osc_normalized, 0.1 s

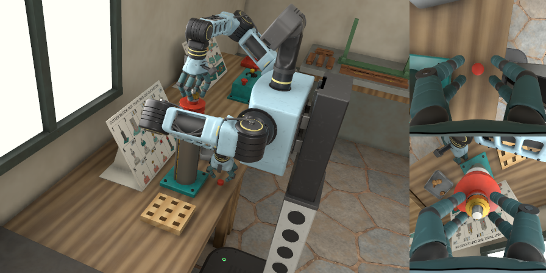R 339 -15 391, 0 0 -100, 41 91 0, 36, tips 19 -26 131, 19 26 130, -19 26 130, -19 -26 131. L 207 -74 53, 4 -42 -91, -99 -10 0, 39, tips 19 27 131, 19 -27 131, -19 -28 131, -19 27 131. Base. Camera -81 1073 954, 26 -80 -53, -92 -37 11

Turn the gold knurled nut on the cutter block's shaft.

[0.001, -0.001, 0.002, 0.000, 0.001, -0.054, 0.71, 0.000, 0.034, 0.000, 0.000, -0.035, 0.000, 0.000, -0.035, 0.000, 0.000, 0.034, 0.000, 0.000, 0.000, 0.000, 0.000, 0.000, 0.000, 0.30, 0.000, 0.000, 0.000, 0.000, 0.000, 0.000, 0.000, 0.000, 0.000, 0.000, 0.000, 0.000, 0.000, 0.000, 0.000]
